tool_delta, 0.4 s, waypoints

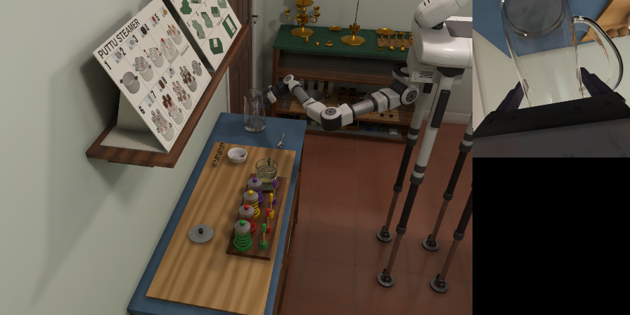R 67 1179 2025, -84 54 -1, -2 -4 -100, 103. Base. Camera 2113, -1 60 80, 100 2 0

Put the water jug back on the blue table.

R512500507501498500490 B500500500
